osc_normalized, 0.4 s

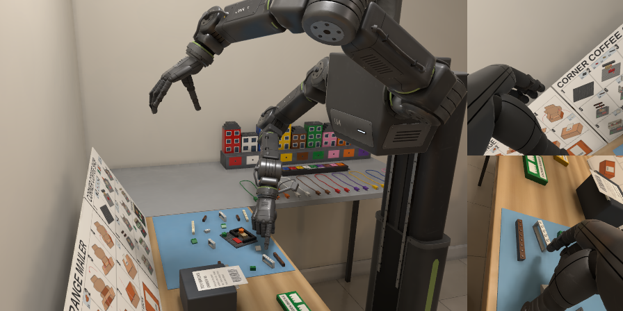R 297 -96 842, -8 1 -100, 53 84 -4, 55, tips 13 -7 104, 13 85 105, 5 36 62, -8 33 55, -18 33 50. L 568 -22 1250, 0 0 -100, -100 0 0, 81, tips 13 10 103, 18 -89 104, 3 -90 105, -11 -90 102, -24 -88 86. Base. Camera 697 898 1412, -27 -92 -29, -96 27 1

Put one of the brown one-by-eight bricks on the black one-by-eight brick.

[-0.023, 0.254, -0.015, 0.015, -0.090, 0.620, -0.38, 0.000, 0.000, 0.000, 0.000, 0.000, 0.000, 0.000, 0.000, 0.000, 0.000, 0.000, 0.000, 0.000, 0.000, 0.000, 0.002, 0.001, -0.001, 0.000, 0.000, 0.000, -1.00, 0.000, 0.000, 0.000, 0.000, 0.000, 0.000, 0.000, 0.000, 0.000, 0.000, 0.000, 0.000, 0.000, 0.000, 0.000, 0.000, 0.000, 0.000]
